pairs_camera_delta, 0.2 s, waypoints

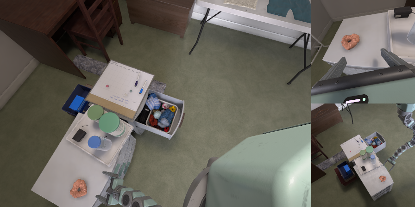R -305 461 789, -79 8 60, 17 -92 35, 110. Base. Camera 1173, 0 -36 -93

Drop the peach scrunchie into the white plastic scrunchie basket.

position x=-49 y=+14 z=-11 rotation rx=-0.4 ry=-0.9 rz=-6.7 | base forward=+0 left=+0 turn_left=+0.0
